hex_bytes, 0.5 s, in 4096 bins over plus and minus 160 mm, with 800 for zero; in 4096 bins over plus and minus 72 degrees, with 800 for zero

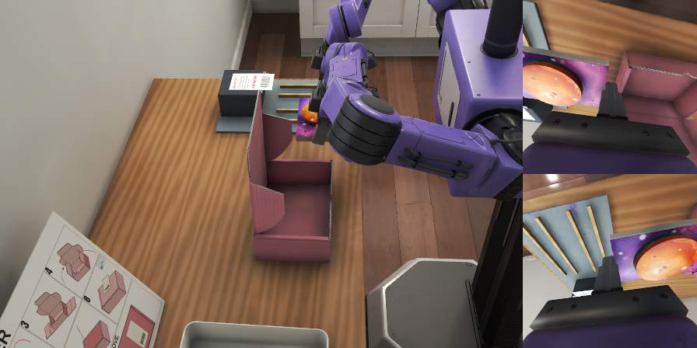R 87 861 1197, -26 97 5, -11 2 -99, 0. L 70 862 1030, -27 96 3, -11 0 -99, 0. Base. Camera 980, -5 68 73, 100 7 0

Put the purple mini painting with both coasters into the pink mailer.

815DF57ED800800800FFF81ADEE7EC7FD7FC7FAFFF800800800
